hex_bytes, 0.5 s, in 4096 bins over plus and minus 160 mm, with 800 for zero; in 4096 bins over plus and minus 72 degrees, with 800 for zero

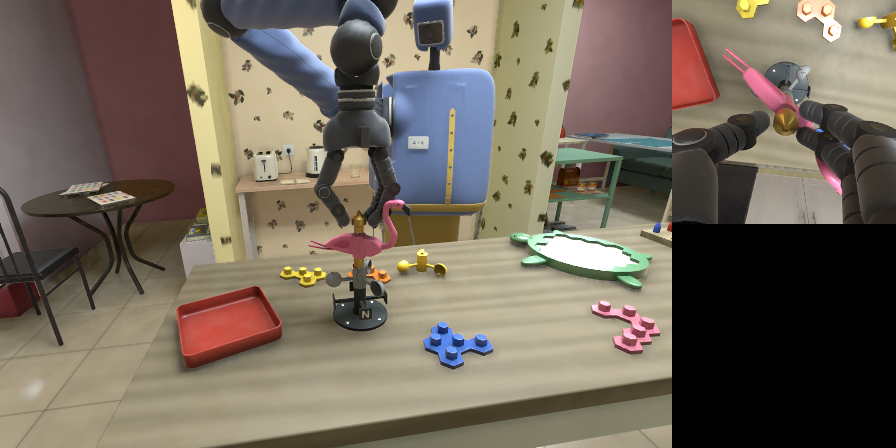R 31 196 584, 0 100 -1, 98 1 21, 28, tips 0 -26 176, 15 25 178, -15 25 178. Camera 403, -1 34 94, 100 4 0

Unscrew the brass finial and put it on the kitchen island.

81680F7FD802807D59CFB800800800800800800800800800
